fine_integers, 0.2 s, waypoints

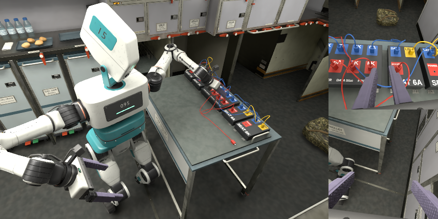R 429 -229 1066, 6 63 -78, 99 -10 0, 128. L 254 643 973, 25 66 -71, 97 -17 18, 26. Base. Camera 844 -325 1728, -59 48 -64, 62 78 1
42867,-22881,106558,-19311,-17456,-6826,12800,25388,64277,97303,-19403,-17571,-9635,2566,0,0,0

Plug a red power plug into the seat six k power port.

42847,-22856,106633,-19301,-17497,-6832,12800,29673,61533,98597,-18724,-21615,-9740,2566,0,0,-7
